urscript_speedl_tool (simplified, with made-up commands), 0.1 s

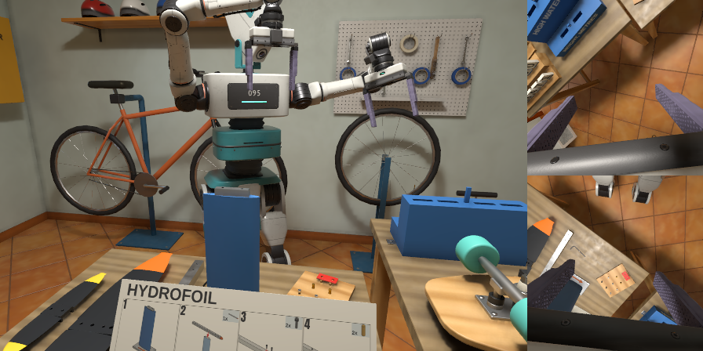R 24 6 1037, 0 100 0, 94 0 33, 128. L 438 105 1091, 19 94 -30, -74 33 59, 128. Base. Camera 588, 0 27 96, 100 -1 0

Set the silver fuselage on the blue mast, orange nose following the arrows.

right: speedl(in_tool([0.000, 0.000, 0.000, 0.00, 0.00, 0.00]), a=5)
right: rq_move(0)
left: speedl(in_tool([0.000, 0.000, 0.000, 0.00, 0.00, 0.00]), a=5)
left: rq_move(0)
set_base([0.247, -0.001, 0.20])
